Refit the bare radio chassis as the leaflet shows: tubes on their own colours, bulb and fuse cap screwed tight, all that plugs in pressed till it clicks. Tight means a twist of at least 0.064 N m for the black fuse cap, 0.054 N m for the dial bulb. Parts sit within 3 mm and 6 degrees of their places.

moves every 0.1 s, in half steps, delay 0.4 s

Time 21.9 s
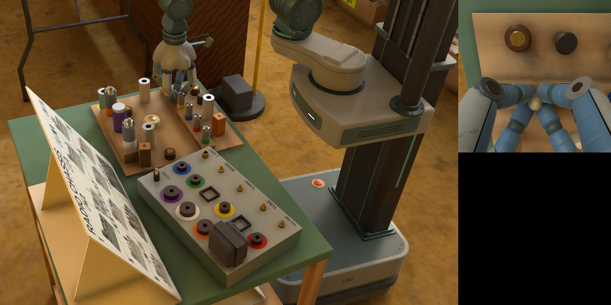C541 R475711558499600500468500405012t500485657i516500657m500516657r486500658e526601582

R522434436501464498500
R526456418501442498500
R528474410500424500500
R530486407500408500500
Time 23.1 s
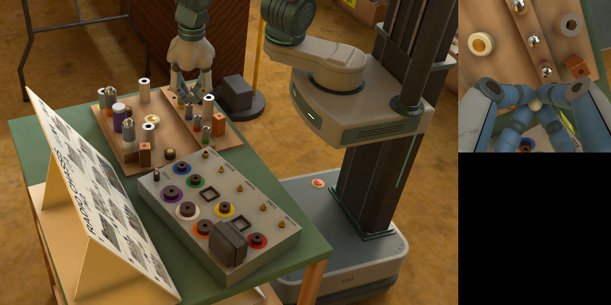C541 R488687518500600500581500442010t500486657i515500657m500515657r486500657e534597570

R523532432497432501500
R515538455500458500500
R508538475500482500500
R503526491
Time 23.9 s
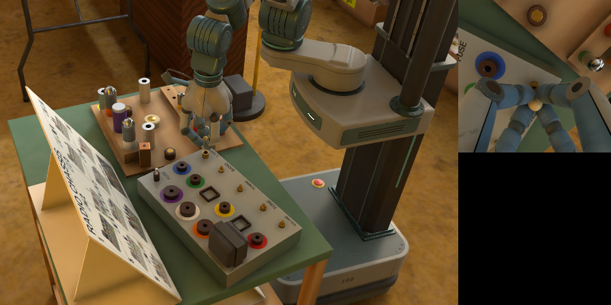C541 R498697491501600501593499537010t500486657i515500657m500515657r486500657e529603549

hold
R500502500
R502504501
R502508501499498502500
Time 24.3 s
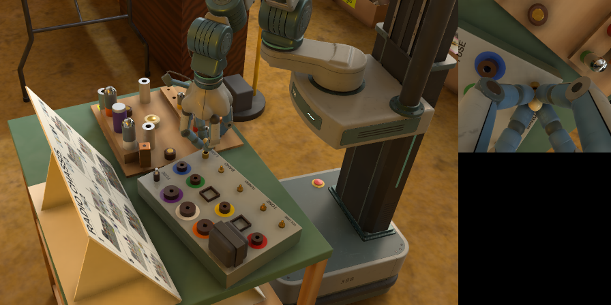C541 R498697491500600500593500536010t500486657i515500657m500515657r486500657e529603549

R500510500
R500512500500500500500
R500510500
R500506500
hold
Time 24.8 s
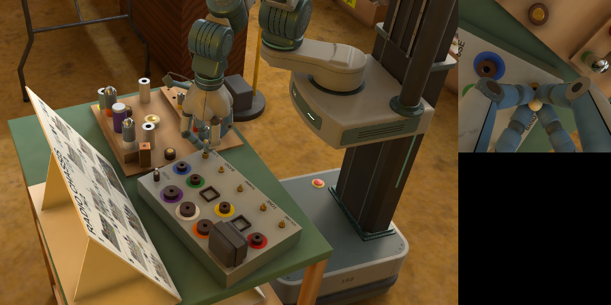C541 R498698491500600500593500537010t500486657i515500657m500515657r486500657e529603549

hold
R499500502500546500500
R499500502500590500500
R499500502500610500500
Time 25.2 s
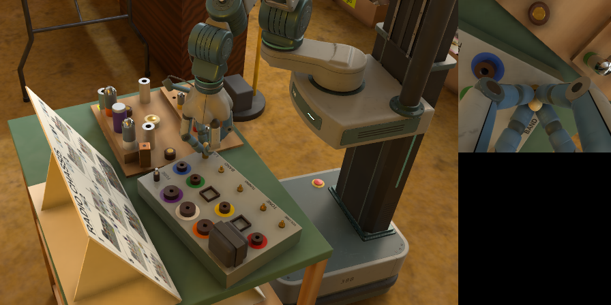C541 R498700490500600500593500537010t500486657i515500657m500515657r486500657e529604548

R499500502500612500500
R499500502500612500500e499504502
R499500502501612498500
R499500502499612497500
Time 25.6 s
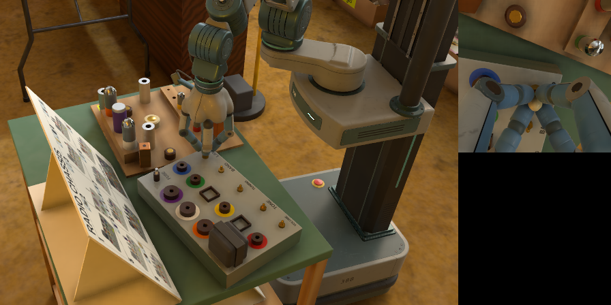C541 R498700490500600500600500496010t500486657i515500657m500515657r486500657e529604548

R501502503500612500500
R501500503500610500500
R501500503500610500500
R502500501501612498500
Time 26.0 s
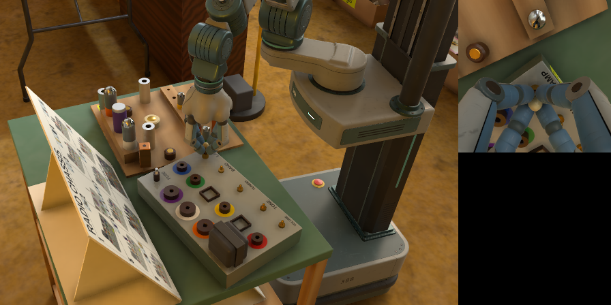C541 R498700491500600500565500424010t500486657i515500657m500515657r486500657e529604548

R502500501501612498500
R502500501498612499500
R502500501500612500500
R502500501501610498500e498504499
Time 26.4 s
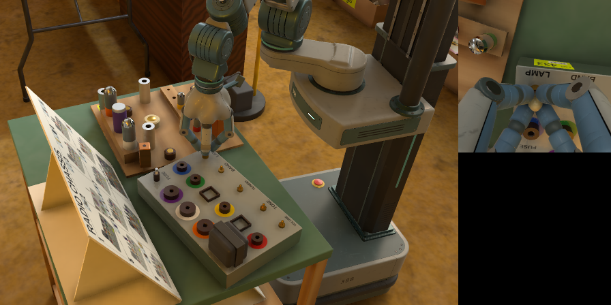C541 R498700491499600500490500401010t500486657i515500657m500515657r486500657e529603548

R502500501501610498500
R502500501498612499500
R500500500500612500500
R500500500500612500500
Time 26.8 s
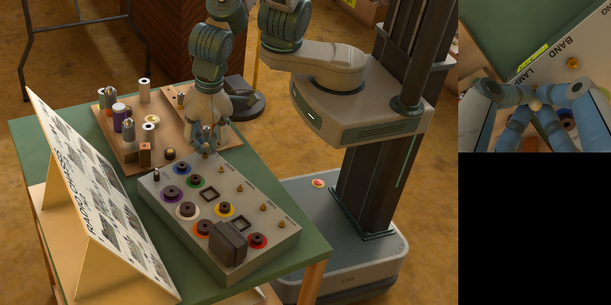C541 R498700491500600500420500440010t500486657i515500657m500515657r486500657e529602547

R500500500500612500500
R500500500500610500500
R500500500500610500500
R500500500500612500500
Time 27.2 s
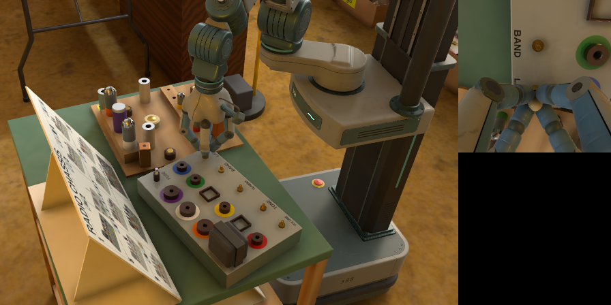C541 R498700491500600500401500516010t500486657i515500657m500515657r486500657e529602547

R500500500498612499500e499502502
R500500500498612499500
R500500500500604500500
R500500500500566500500
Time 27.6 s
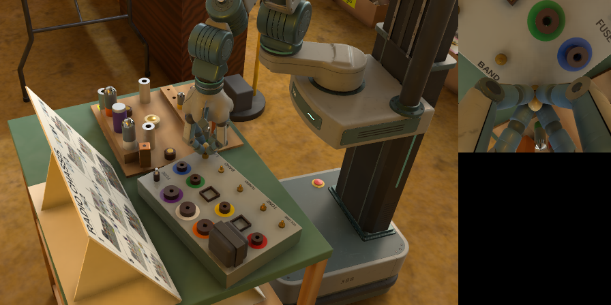C541 R498700491500600500444500583010t500486657i515500657m500515657r486500657e530601546

R500500500500524500500
hold
hold
R500500500500502500500t500504498i493500497m500492496r508500496
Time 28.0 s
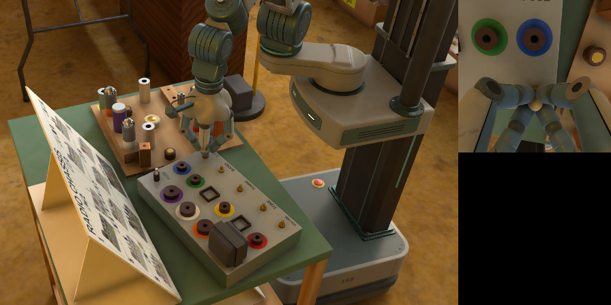C541 R498700490500600500517500599010t500486657i515500657m500515657r486500657e530601546

Rt500499500i499500500m500499500r499500500
Rt500498500i502500500m500502500r498500500
R500500500500490500500t500496500i504500500m500504500r496500500
R500502500502452501500t500494500i506500500m500506500r493500500
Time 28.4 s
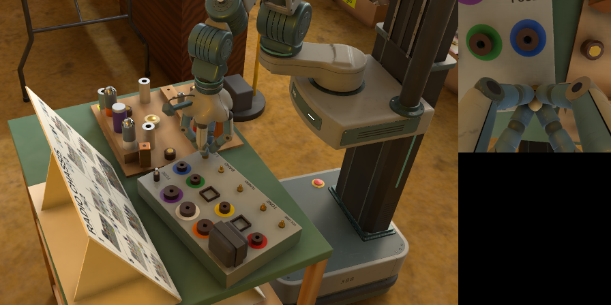C541 R498700490500600499521500598010t500486657i515500657m500515657r486500657e530601546

R500500500502412501500m500505500
R500500500500390500500i503500500r496500500
R500498500500386500500i501500500m500501500r499500500
R499498502500386500500
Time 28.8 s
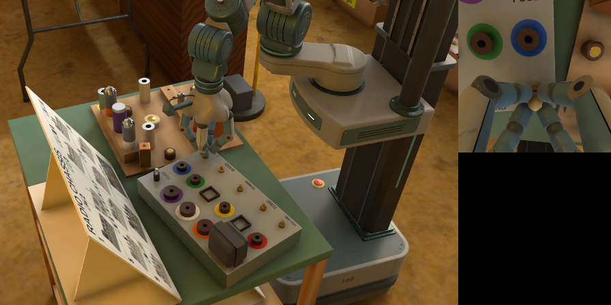C541 R498700490500600500515500599017t500482657i518500657m500518657r483500658e530601546

R500500500500386500500
R499500502500386500500e496508505
R500500500500386500500
R499500502501386498500
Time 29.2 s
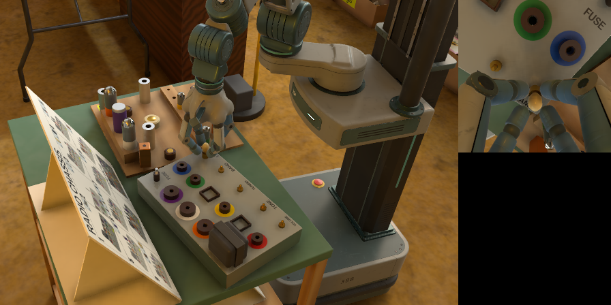C541 R498700490500600500441500581025t500478657i522500658m500522658r478500658e530601546

R500500500501384498500
R500500500500386500500
R500500500500386500500
R500500500500386500500
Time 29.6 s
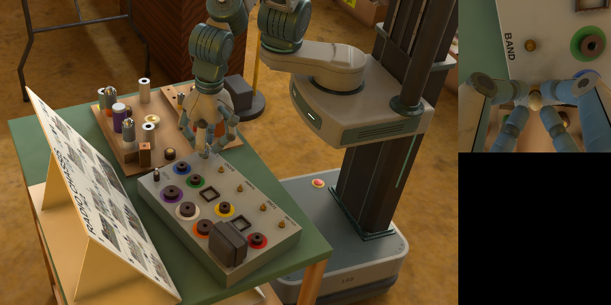C541 R498700491500600500401500511025t500478657i522500658m500522658r478500658e529602547

R500500500500386500500
R500500500500386500500
R500500500500386500500
R500500500500386500500e499508504
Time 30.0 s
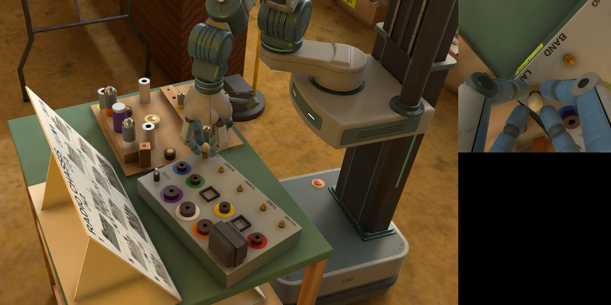C541 R498700491500600500426500433025t500478657i522500658m500522658r478500658e529602547

R500500500500386500500
R500500500500386500500
R500500500502386501500
R500500500502386501500
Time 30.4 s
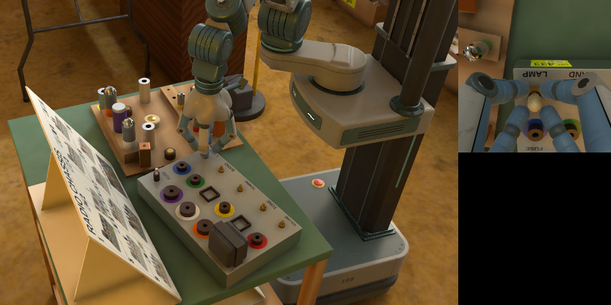C541 R498700491500600500500500400025t500478657i522500658m500522658r478500658e529603547

R500500500500386500500
R500500500500386500500
R500498500500392500500
R500498500500432500500
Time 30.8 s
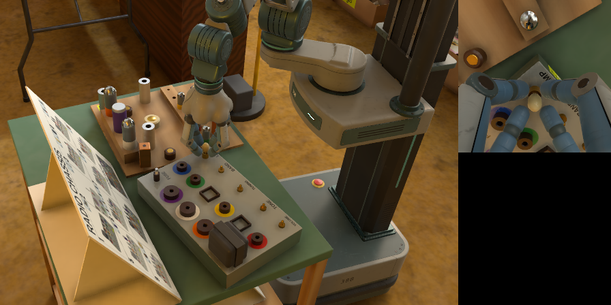C541 R498700491500600501574500433025t500478657i522500658m500522658r478500658e529604548

R500500500500474500500
hold
hold
R500500500500502500500t500505500i495500500m500495500r506500500
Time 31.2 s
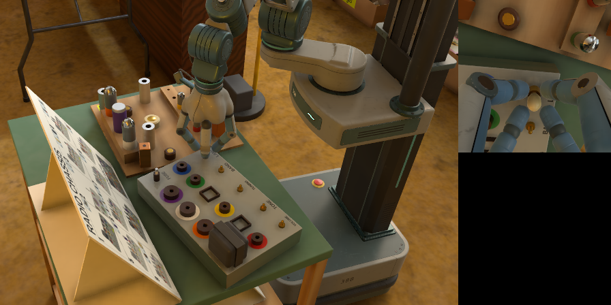C541 R498700491500600501600500505025t500478657i522500658m500522658r478500658e529604548

hold
Rt500505500i495500500m500495500r506500500
Rt500505500i495500500m500495500r506500500
Rt500505500i495500500m500495500r501500499
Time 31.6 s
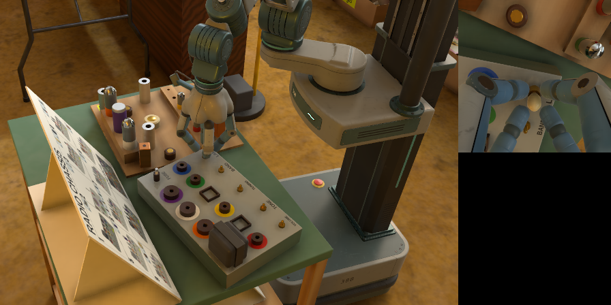C541 R498700491500600501600500510025t500478657i522500658m500522658r478500658e529604548

R500500500500508500500t500499500i497500500m500499500
R500500500500546500500t500504498i494500497m500494497r508500496
R500502500498588499500t500507496i490500494m500489494r514500494e500502506
R500500500498610499500t500509495i489500493m500488493r514500493
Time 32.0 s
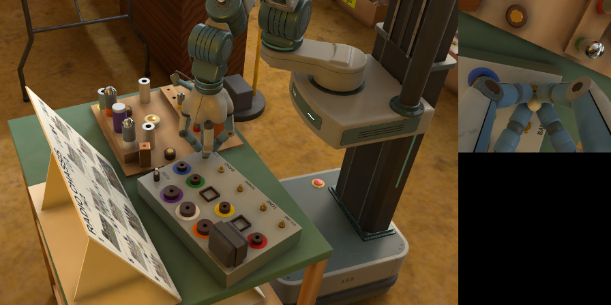C541 R498700491500600500600500509013t500484658i516500658m500516658r484500659e529604548

R500500500500614500500i487500493m500487493r514500493
R500500500500614500500t500509495i486500492m500485492r516500492
R500498500500614500500m500485492r516500492
R500498500500614500500
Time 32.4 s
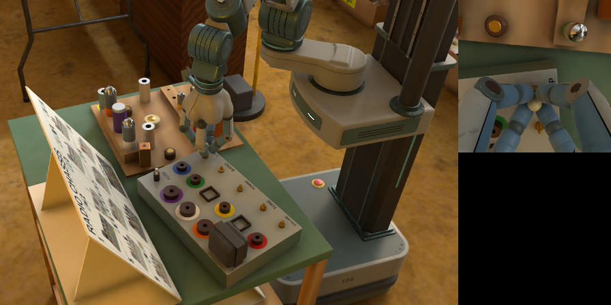C541 R498700491500600500594500467011t500485657i515500657m500515658r485500658e529604548

R500498500501614498500
R500498500500616500500e499504502
R500500500500616500500
R500498500500614500500
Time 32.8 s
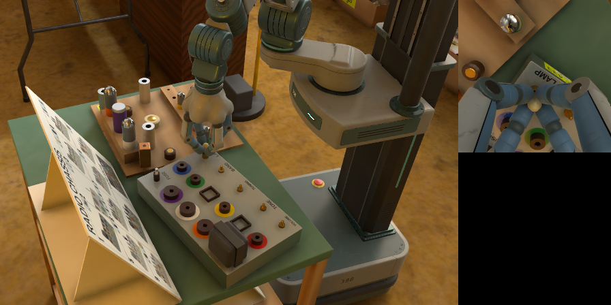C541 R498700491500600500539500408011t500485657i515500657m500515657r485500657e529603548

R500498500499614497500
R500498500498614499500
R500498500500614500500
R500498500500614500500
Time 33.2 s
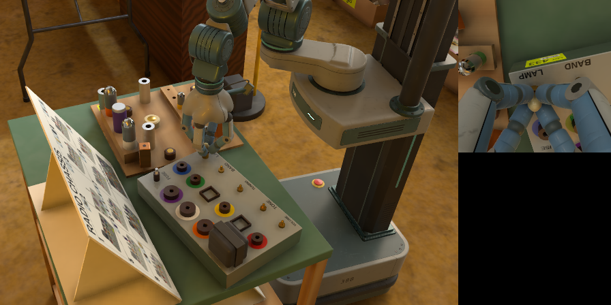C541 R498700491500600500457500410011t500485657i515500657m500515657r485500657e529603548

R500498500500614500500
R500498500500614500500
R500498500500614500500
R500498500498614499500e499500504
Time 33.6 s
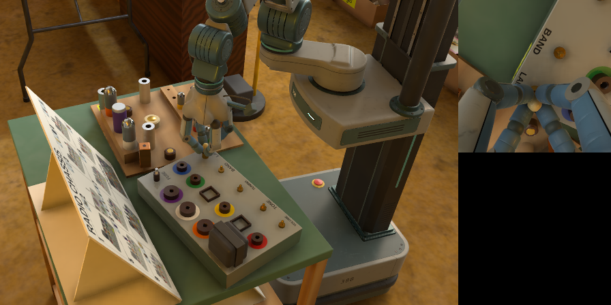C541 R498700491500600500404500471011t500485657i515500657m500515657r485500658e529602547

R500498500498614499500
R500498500500614500500
R500498500500616500500
R500498500500616500500
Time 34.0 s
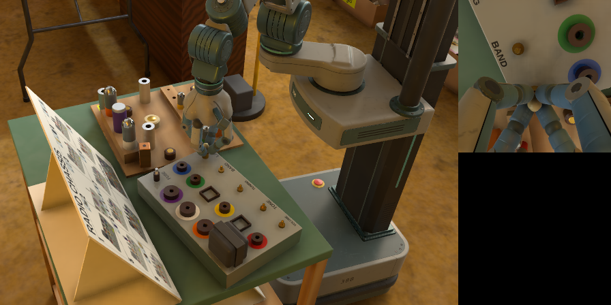C541 R498701490500600500414500551011t500485657i515500657m500515657r485500658e529602546

R500498500500606500500
R500498500500568500500
hold
hold
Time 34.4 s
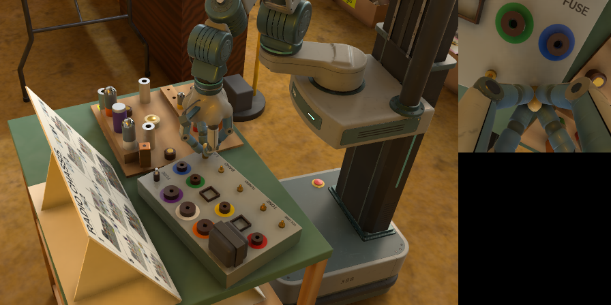C541 R498701491500600500481500598011t500485657i515500657m500515657r485500658e529601546

Rt500506497i490500495m499489494r511500495
hold
hold
Rm499489494
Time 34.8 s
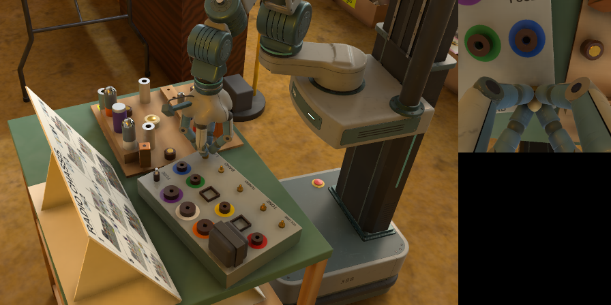C541 R498701491500600500521500598011t500485657i515500657m500515657r485500658e529601545

hold
R500496500
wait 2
R500498500500502500500t500503498i495500497m500494497r506500497
Rt500499500i500500499m500499500r500500499
Rt500498500i502500500m500502500r498500500
R500498500500492500500t500496500i504500500m500504500r496500500
R500498500499452502500t500495500i505500500m500506499r494500500
R502498501499410502500
R501500503500390500500m500503500r497500500e498508506
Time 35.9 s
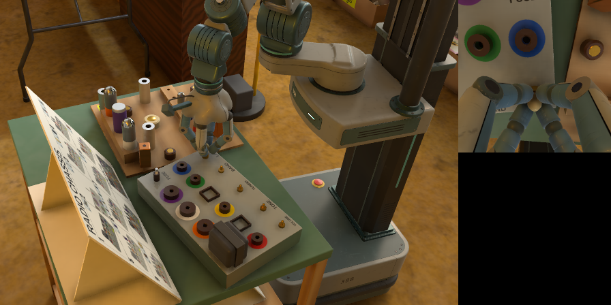C541 R498701491501600500522500598013t500484657i516500657m500516658r484500658e529601545

R499500502502386501500
R499500502500386500500
R502500501500386500500
R500500500500386500500
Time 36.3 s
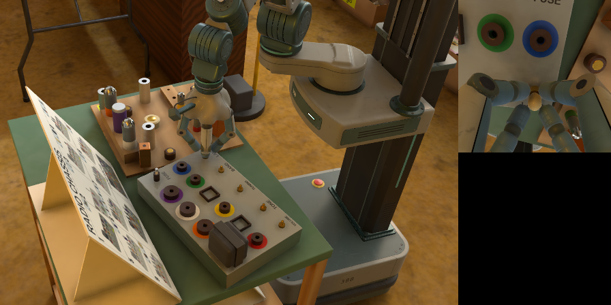C541 R498700490500600500489500599023t500479657i521500657m500521657r479500658e530600546

R500500500500386500500
R500500500500386500500
R500500500502386501500
R500498500502386501500
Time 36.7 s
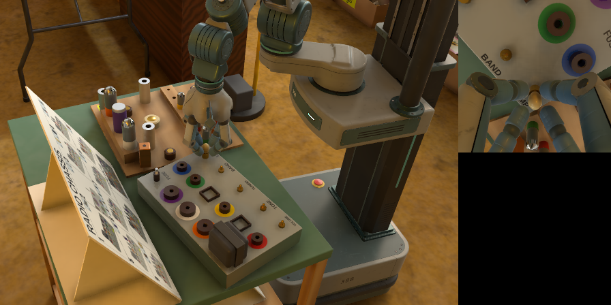C541 R498700491500600500419500558025t500478657i522500657m500522657r478500658e530601547

R500498500500386500500
R500500500500386500500e498508506
R500500500500386500500
R500500500500386500500
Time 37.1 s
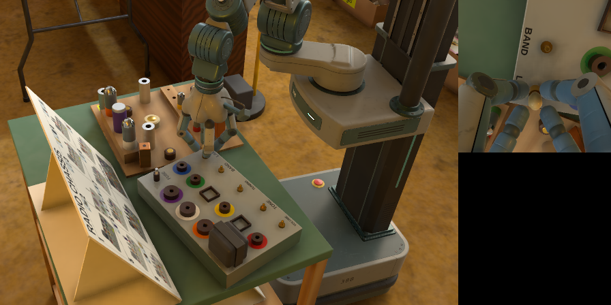C541 R498700491500600500402500479025t500478657i522500657m500522657r478500658e529602547

R500500500500386500500
R500500500500386500500
R500500500500386500500
R500500500500386500500
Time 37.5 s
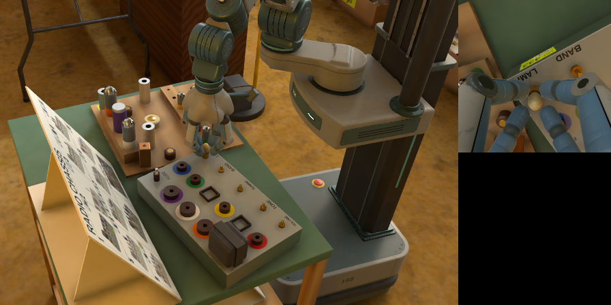C541 R498700491500600500450500413025t500478657i522500657m500522657r478500658e529603548

R500500500499386502500
R500500500499386502500
R500500500502386501500
R500500500502386501500
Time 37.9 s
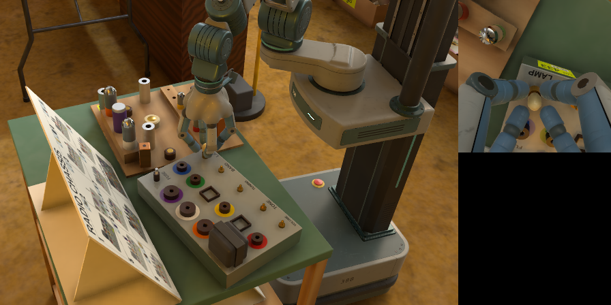C541 R498700491500600500521500402025t500478657i522500657m500522657r478500658e529603548

R500500500500392500500e499510504
R502500501500432500500
R499498502500474500500
hold
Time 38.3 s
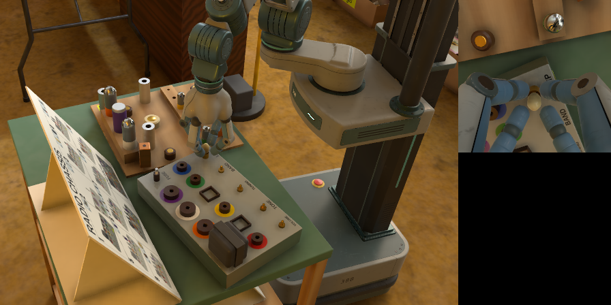C541 R498700491500600500591500459025t500478657i522500657m500522657r478500658e529603548

R500500500
hold
hold
hold
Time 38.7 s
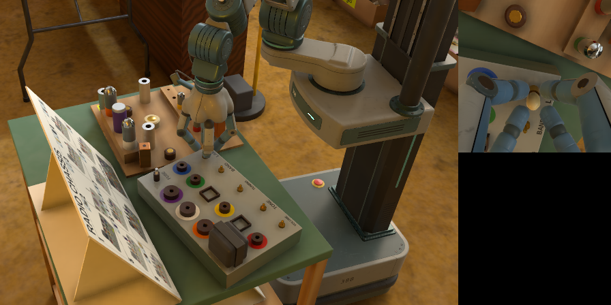C541 R498700491500600500600500510025t500478657i522500657m500522657r478500658e529604548

R500502500
hold
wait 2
Rt500504500i496500500m500495500r506500499
R500500500500502500500
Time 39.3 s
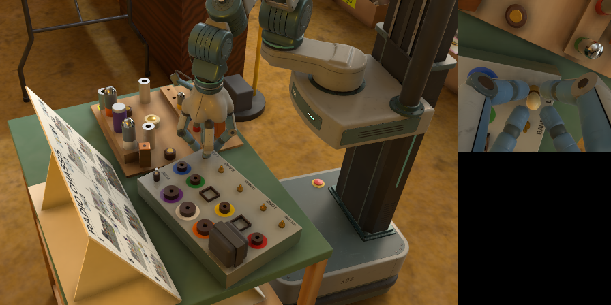C541 R498700491500600500600500509025t500478657i522500657m500522657r478500658e529604548

Rt500504500i495500500m500495500
R500500500500500500500t500504500i495500500m500495500r504500500
Rt500504500i495500500m500495500r504500500
R500500500500508500500t500499500i495500500m500495500r499500500
R500500500500546500500t500502499i497500499m500497499r503500499
